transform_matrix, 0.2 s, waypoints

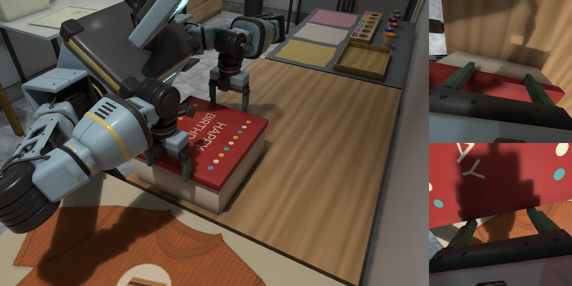R 367 -228 121, 0 1 -100, 100 -1 0, 100. L 370 100 121, 0 0 -100, 100 -1 0, 100. Base. Camera 751 -678 683, -37 67 -64, 88 48 0
right matrix: 0.010 1.000 -0.003 0.367 1.000 -0.010 0.008 -0.228 0.008 -0.003 -1.000 0.121; gripper: 0.100
left matrix: 0.010 1.000 0.000 0.370 1.000 -0.010 -0.002 0.100 -0.002 0.000 -1.000 0.121; gripper: 0.100
base: 0.000 0.000 0.000

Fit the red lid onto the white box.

right matrix: 0.010 1.000 -0.007 0.367 1.000 -0.010 0.023 -0.225 0.023 -0.007 -1.000 0.121
left matrix: 0.010 1.000 0.007 0.370 0.999 -0.010 -0.032 0.095 -0.031 0.008 -0.999 0.122
